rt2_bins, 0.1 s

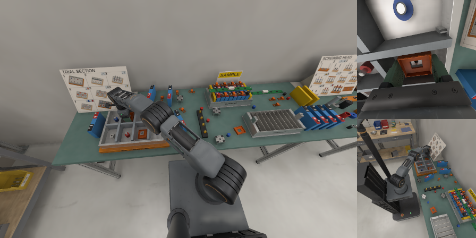R 500 449 76, 0 0 -100, 100 0 0, 61. Base. Head -5 56. Camera 11 160 718, 56 -5 -83, -9 -100 0

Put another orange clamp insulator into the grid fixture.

0 128 128 126 128 128 128 116 128 128 128 128 128
